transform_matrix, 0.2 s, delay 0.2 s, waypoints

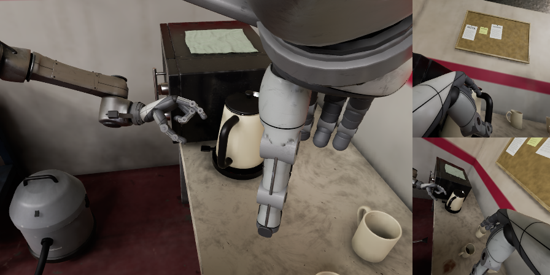R 390 -292 1343, 0 0 -100, 100 0 0, 104, tips 9 -10 133, 25 112 135, 7 113 135, -11 113 131. L 717 49 1045, -2 -93 -37, -76 25 -60, 44, tips 12 -10 134, 16 -93 135, 7 -47 80, -11 -44 71. Camera 189 -334 1523, 66 42 -62, 55 -83 2
right matrix: 0.000 1.000 -0.002 0.390 1.000 0.000 0.002 -0.292 0.002 -0.002 -1.000 1.343; gripper: 0.104; thumb: 0.009 -0.010 0.133; index: 0.025 0.112 0.135; middle: 0.007 0.113 0.135; ring: -0.011 0.113 0.131
left matrix: -0.653 -0.757 -0.018 0.717 -0.269 0.255 -0.929 0.049 0.708 -0.602 -0.370 1.045; gripper: 0.044; thumb: 0.012 -0.010 0.134; index: 0.016 -0.093 0.135; middle: 0.007 -0.047 0.080; ring: -0.011 -0.044 0.071

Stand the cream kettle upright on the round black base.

right matrix: 0.000 1.000 -0.001 0.391 1.000 0.000 0.000 -0.293 0.000 -0.001 -1.000 1.343
left matrix: -0.654 -0.756 -0.025 0.702 -0.264 0.260 -0.929 0.068 0.709 -0.601 -0.369 1.067; index: 0.016 -0.092 0.135
